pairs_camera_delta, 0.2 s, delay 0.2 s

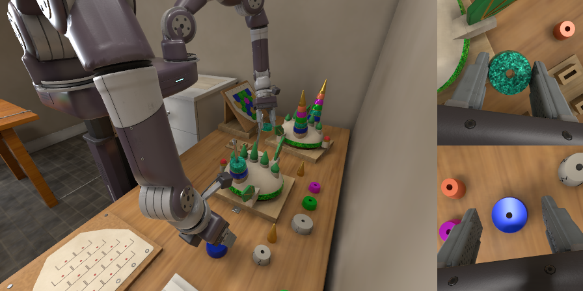R -3 201 473, 33 55 77, 78 30 -55, 68. L 215 -90 894, 12 99 6, -98 13 -17, 47. Base. Camera 1251, -3 -86 -51

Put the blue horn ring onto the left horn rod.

R: position x=-1 y=+6 z=+7 rotation rx=-0.2 ry=+0.0 rz=+0.1 | L: position x=+0 y=+0 z=+0 grip=-10 | base forward=+0 left=+0 turn_left=+0.0
